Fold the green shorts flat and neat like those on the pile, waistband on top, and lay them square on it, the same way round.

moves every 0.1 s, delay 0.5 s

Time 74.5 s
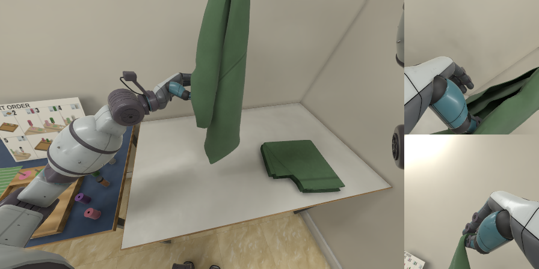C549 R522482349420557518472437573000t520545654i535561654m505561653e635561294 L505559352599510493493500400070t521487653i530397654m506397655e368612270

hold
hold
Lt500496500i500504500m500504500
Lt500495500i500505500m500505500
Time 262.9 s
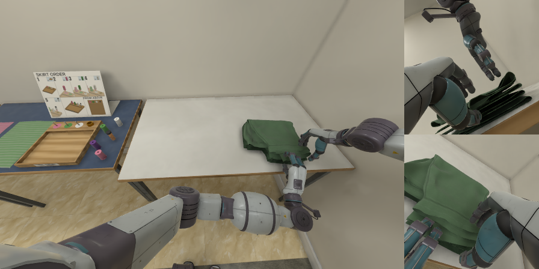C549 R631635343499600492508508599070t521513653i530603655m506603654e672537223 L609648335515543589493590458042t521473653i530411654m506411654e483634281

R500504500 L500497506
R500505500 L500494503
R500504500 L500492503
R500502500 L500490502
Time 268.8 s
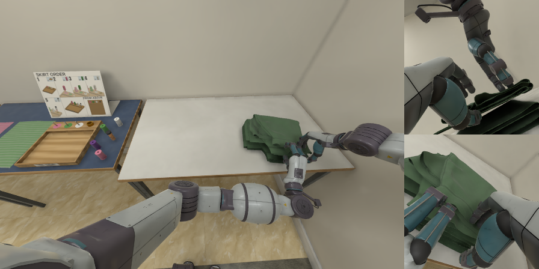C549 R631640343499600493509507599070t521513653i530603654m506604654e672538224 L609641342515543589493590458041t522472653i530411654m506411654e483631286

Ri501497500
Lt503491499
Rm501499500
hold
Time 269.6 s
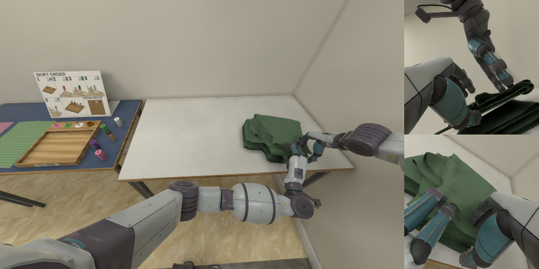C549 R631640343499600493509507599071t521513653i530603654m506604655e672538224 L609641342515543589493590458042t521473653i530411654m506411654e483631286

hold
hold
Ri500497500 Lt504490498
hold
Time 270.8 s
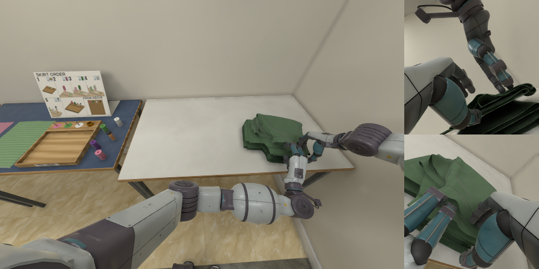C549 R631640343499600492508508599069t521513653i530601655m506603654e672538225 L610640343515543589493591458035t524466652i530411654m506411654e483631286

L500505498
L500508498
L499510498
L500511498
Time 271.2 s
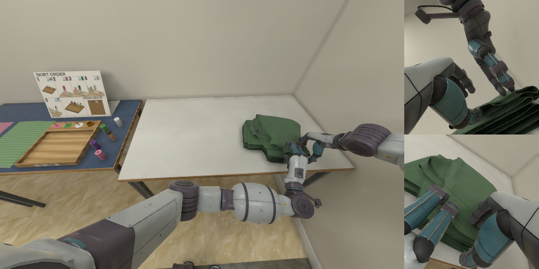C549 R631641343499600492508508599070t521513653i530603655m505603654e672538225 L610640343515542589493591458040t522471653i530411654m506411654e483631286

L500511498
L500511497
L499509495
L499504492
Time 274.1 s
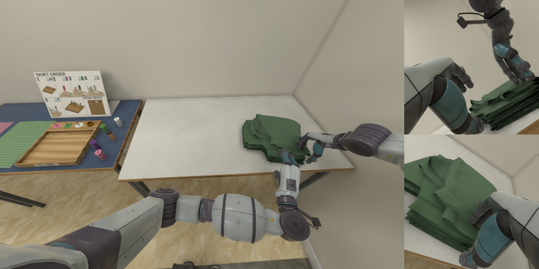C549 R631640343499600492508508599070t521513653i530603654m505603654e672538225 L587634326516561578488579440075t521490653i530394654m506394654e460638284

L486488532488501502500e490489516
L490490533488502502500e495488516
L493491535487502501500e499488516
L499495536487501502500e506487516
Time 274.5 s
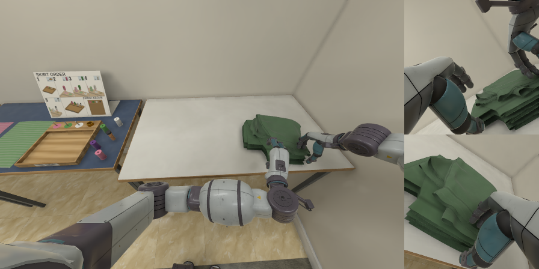C549 R631641343499600492508508599070t521513653i530603654m505603654e672538225 L578628336516574565485567427075t521490653i530394654m506394654e452635289

L505497535487500502500e514486517
L510499534489500502500e519485516
L514500533490500502500e521485514
L516500533491499501500e524484513
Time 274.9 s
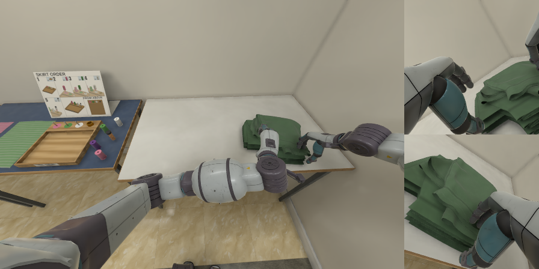C549 R631640343499600492508508599070t521513653i530603654m505603654e672538225 L573624349515586549482552416075t521490653i530394654m506394654e450630296

L517502531491499501500e525484513
L518503531492500502500e523479517
L520502530492500502500e518468525
L521503529491500501500e516459530
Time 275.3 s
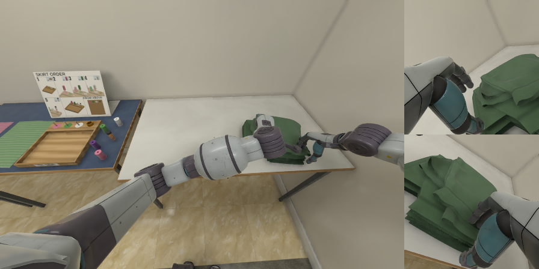C549 R631640343499600492508508599070t521513653i530603654m505603654e672538224 L575624364512594532480534408075t521490653i530394654m506394654e458623303

L522505528491499501500e518456529
L524507525492499501500e521458524
L527509521494500501500e523460519
L528512515495500501500e524463514
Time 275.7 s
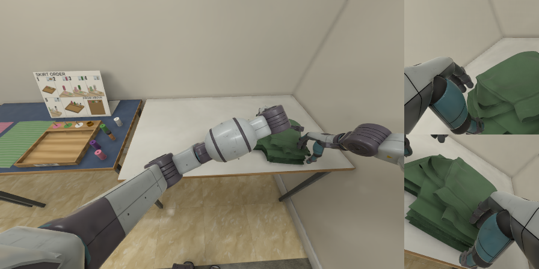C549 R631640343499600492508508599070t521513653i530603654m505603654e672538224 L583625377509598519479520404075t521490653i530394654m506394654e468613311

L528514511497500500500e525468509
L526515507498500499500e524474504
L522513505499500500500e522480501
L516509503499500500500e516486500
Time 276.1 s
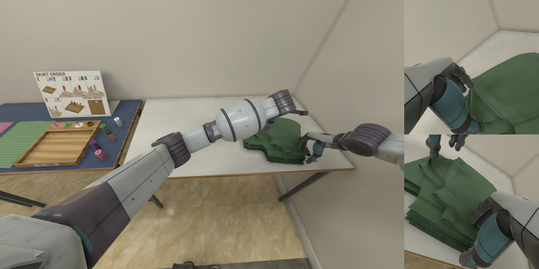C549 R631641343499600492508508599070t521513653i530603654m505603654e672538224 L593628388506600505480506402075t521490653i530394654m506394654e477594322

L509507501e509492500
L504502501e502495500
hold
hold
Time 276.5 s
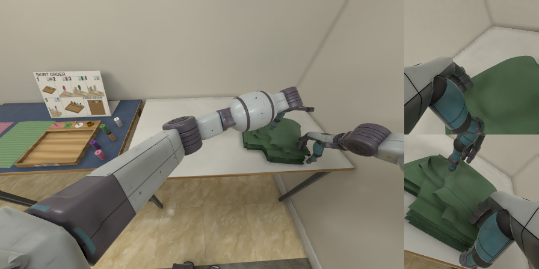C549 R631641343499600492508508599070t521513653i530603654m505603654e672538225 L604634392505600499480500402075t521490653i530394654m506394654e489582325

hold
L500502500
R500501500 L500503500e499495502
R500502500 L500505500e499493504
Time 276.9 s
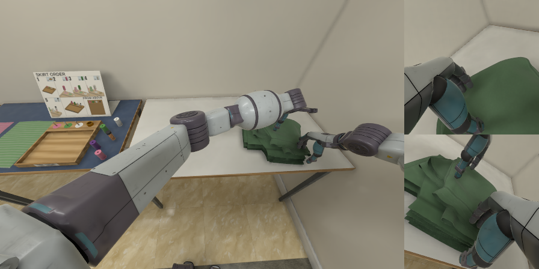C549 R631640343499600492508508599070t521513653i530603654m505603654e672538225 L608636393505600499480500402075t521490653i530394654m506394654e491579325

R500503500 L500506500e499494503
R500505500 L500510499e499497501
R500504500 L500509501e500496501
R500504500 L500509500e500496501
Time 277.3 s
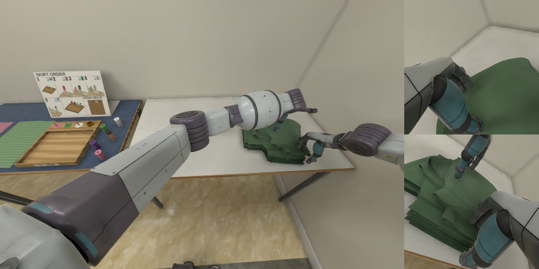C549 R631640343499600492508508599070t521513653i530603654m505603654e672538225 L608637392505600499480500402075t521490653i530394654m506394654e491579325

R500504500 L500508500e500497501
L500505500e500498500
R500502500 L500504500
hold
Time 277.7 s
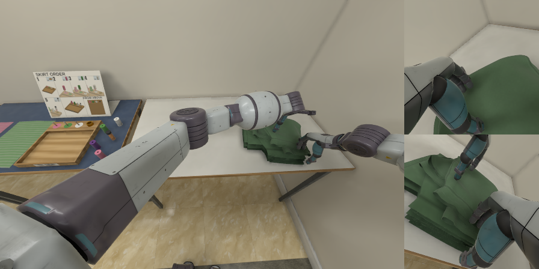C549 R631642343499600492508508599070t521513653i530603654m505603654e672538225 L608640392505600499480500402075t521490653i530394654m506394654e491577326

Rm501501500
hold
hold
Ri500500501
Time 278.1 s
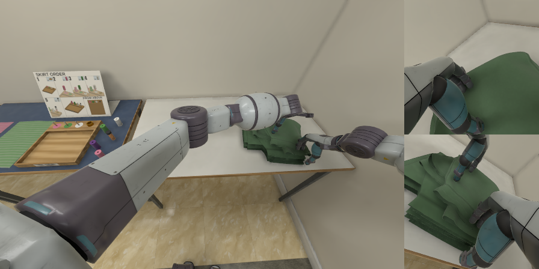C549 R631643343499600492508508599070t521513653i530603654m505603654e672538226 L608643393505600499480500402075t521490653i530394654m506394654e491576326

L500501500
L500502500
R500502500
Rm499501501 L500502500
L499501500
L498501500500499500500
R499502500i499501499 L497501499
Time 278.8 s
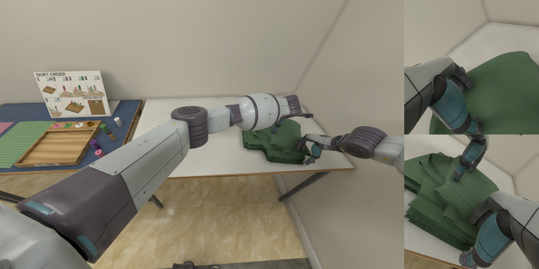C549 R631643343499600492508508599070t521513653i530603655m506603654e672538226 L608643393505600499480500402075t521490653i530394654m506394654e492576326

R499502500499499500500 L496501498500498500500
R499502500 L495501498500497500500
R498502500499499500500m501502500 L495501498500497500500
L494500498500498500500
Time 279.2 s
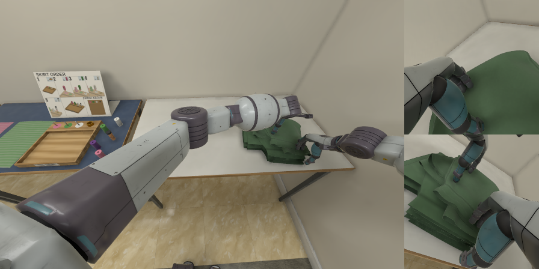C549 R631644343499600492508508599070t521513653i530603655m506603655e672539226 L608644392505600499480500402075t521490653i530394654m506394654e491577326

R498502499499499500500i501500500 L494500497499498500500
R497502499499498500500 L495501498499497500500
L496501498
L496501498500498500500
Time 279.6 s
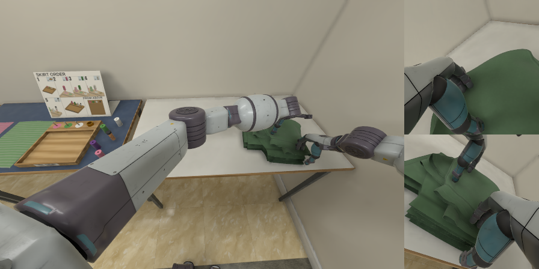C549 R631644343500600492507508599070t521513653i529604654m505603655e672539226 L606644392505600499483500401075t521490653i530394654m506394654e489577326

R499502500 Li500500501
Ri501499501m501500500
Lt500501500m499501500
hold
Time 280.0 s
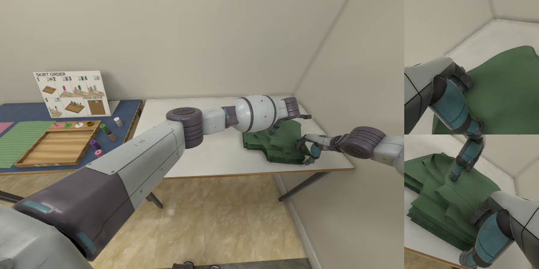C549 R630644343500600492506508600071t521513653i529604654m506604654e672539226 L604644390506600499487500401075t521490653i530394654m506394654e487578327

hold
L501500501i500500499
R500502500m500500501 L502500502500501501500t500497500i500499499m500501500
R501502500499500501500 L504501503500502501500t500493500i500501500m500503500
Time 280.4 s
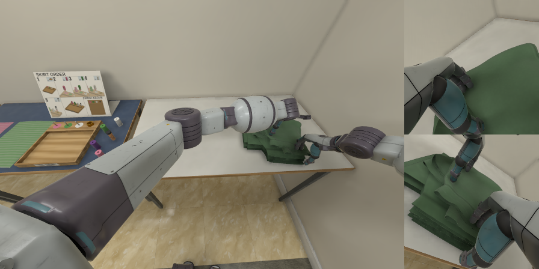C549 R630644343500600492506508600071t521513653i530603655m506604654e672539226 L603644390506600500488500401076t521490653i530394655m506394654e486579327

R501502500499501501500i500499499m499500500 L506501503500503500500t500492500i500502500
R502502500 L507500504500503499500t500495500m500503500
R502502501499501500500 L508500504500503500500
R503502501 L508501503500503500500i500501500m500502500
R503502500500501500500 L507501503500503500500
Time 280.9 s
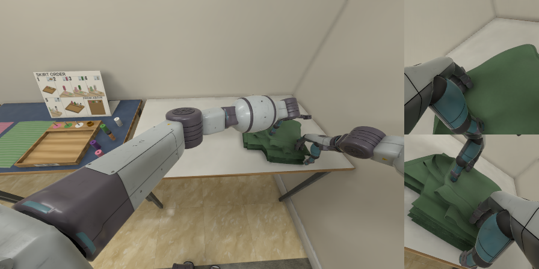C549 R630643343500600492506508599070t521513653i530603655m506603655e672539226 L604644391505600500486500401073t521488653i530394655m506395654e488578327

hold
L502501501m500501500
Ri500500501 L501502501
L501503501
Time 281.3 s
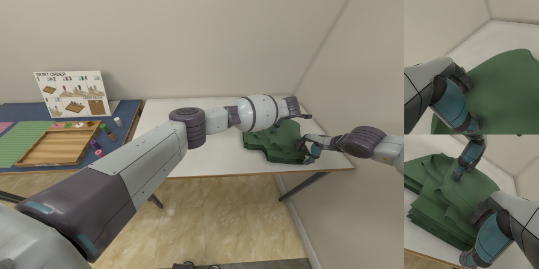C549 R630644343499600491507509599070t521513653i530602654m506603654e672539226 L607644392505600499482500402066t521484653i530397655m506398654e491577326

Ri500501501 L500503500
Rm500501501 L500504500
hold
Ri499501500
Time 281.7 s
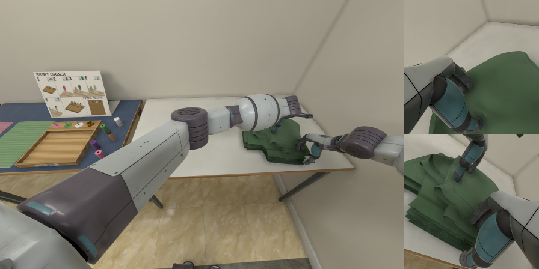C549 R631644343499600492508508599070t521513653i530603654m506603654e672539226 L608644393505600499480500402065t521484653i530397655m506399654e492577325

Ri499501499
hold
hold
L500502500
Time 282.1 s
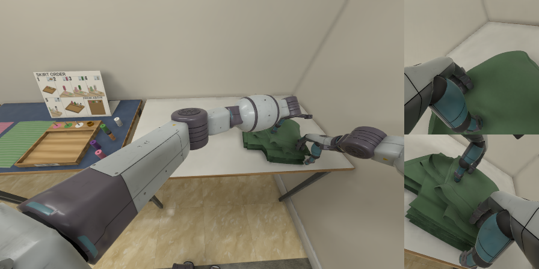C549 R631644343499600492508508599070t521513653i530603655m506603655e672539226 L608644393505600499480500402065t521484653i530397655m506399654e492578325

Rm500501500 L499502500
R500502500 L498502499e497498502
R500501500499500500500 L497502499499498500500e496498502
R499501500499499500500 L495502498t500501500
R499502500i501500501 L494503498500498500500
L494502498500497500500t500501500
R498502500499499500500 L495502497499497500500
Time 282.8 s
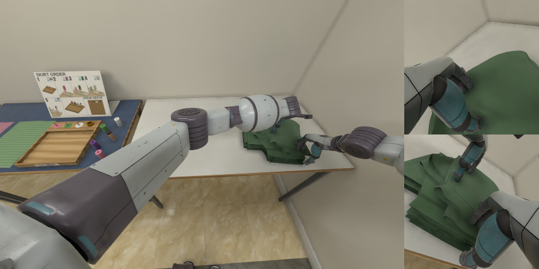C549 R631644343499600492508508599070t521513653i529603654m506603655e672539226 L608644392505600499480500402065t521483653i530397655m506399654e491577326

L495502498499498500500
R498502500 L495503498500498501500
R499502499500499500500
R499502499 L498502500499499500500
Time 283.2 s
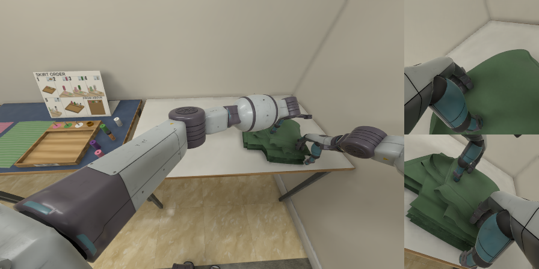C549 R630643343499600492507508599071t521513653i530604655m506604655e672539226 L606644392506600500483501401065t522483653i530397655m506399654e489577327

R499502500499499500500i500499499 L498502500499499500500
hold
Rm500499500
hold
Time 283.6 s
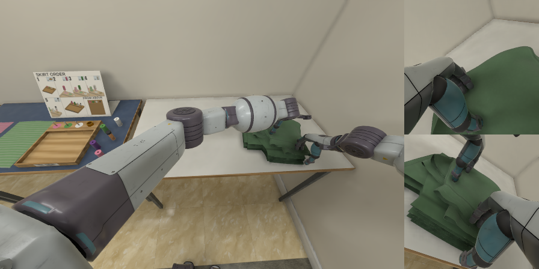C549 R630643343499600492506508599071t521513653i530604655m506604655e672539226 L604644390505600500486501401065t522483653i530397655m506398654e488578327

hold
R500501500 L500502501
R501501500m501500500 L501501502499501500500
R501501500499501500500 L503501503499502500500
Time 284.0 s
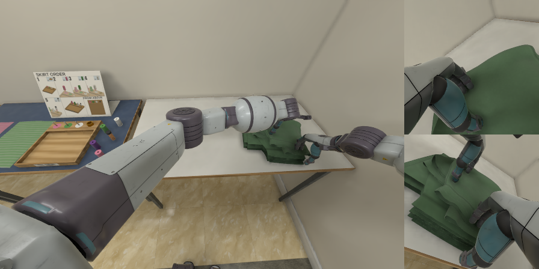C549 R630643343500600492506508600070t521513653i530603654m505603654e672539226 L604644390506600500486501401065t522483653i530397655m506398654e487578327

R502501500 L505502503500502500500
R502502500500501500500 L507502504500503500500
R502502500500501500500i500499501 L508501504500503500500
R502501501500501500500 L507501503500502500500
R502501501m499500500 L505502502500502500500
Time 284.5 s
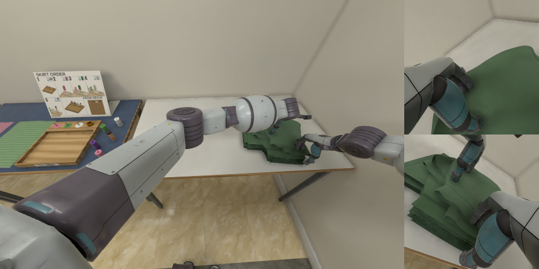C549 R630643343500600491506509599070t521513653i530603654m506603654e672539226 L605644391505600499485500401065t522484653i530398655m506399654e488578327

hold
hold
R501502500499501500500i500501500
L501502500
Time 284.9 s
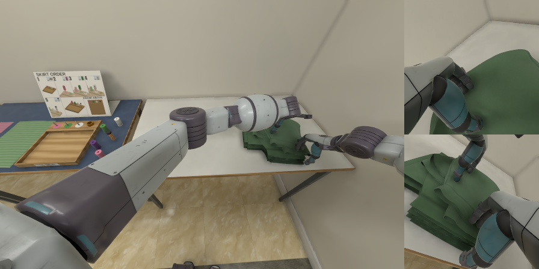C549 R631643343500600492508508599070t521513653i530603655m507603654e672539226 L608644392505600499481500402065t521484653i530398655m506400654e491577326

Ri500501499
R500501500t500501500i500499499m500498500 L501501501
R500498500t500505500i500495500m500495500 L501498501
R501493500 L501494500
R501485500t500502500i500498500m500499500 L500486500
